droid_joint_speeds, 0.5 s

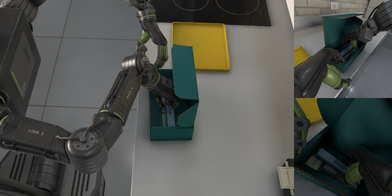R joints 95 19 -92 93 58 -80 72, 551 -17 32, 1 -7 -100, 100 8 0, 19, tips 15 24 124, 15 71 125, 7 45 65, -10 41 58, -22 41 52. L joints 126 50 -139 103 -9 30 159, 468 117 83, -33 -60 -73, -87 50 -3, 54, tips 15 -12 124, 21 -82 125, 4 -81 125, -13 -82 122, -27 -84 109. Torso joints 330. Base. Camera 506 -711 1023, -2 58 -81, 100 5 0

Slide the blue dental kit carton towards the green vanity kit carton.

[0.05, 0.01, 0.05, 0.02, 0.04, -0.04, -0.01, 0.73, 0.000, -0.010, 0.000, 0.000, 0.007, 0.000, 0.000, -0.002, 0.013, 0.001, -0.001, 0.010, -0.002, 0.000, 0.008, 0.00, 0.00, 0.00, 0.00, 0.00, 0.00, 0.00, 0.44, 0.000, 0.000, 0.000, -0.001, 0.002, 0.002, 0.000, 0.000, 0.000, 0.000, 0.000, 0.000, 0.000, 0.000, 0.000, 0.000, 0.000, 0.000, 0.000]
